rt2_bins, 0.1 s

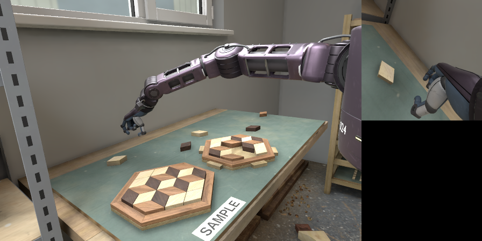R 677 -338 85, 0 0 -100, 96 -28 0, 26, tips 13 12 90, 13 66 91, 5 36 62, -9 34 55, -18 33 50. Base. Camera 312 432 359, 23 -94 -26, -97 -22 -5

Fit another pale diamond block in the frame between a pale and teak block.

0 128 128 128 128 128 128 172 128 128 128 128 128 128 128 128 128 128 128 128 128 128 128 128 128 136
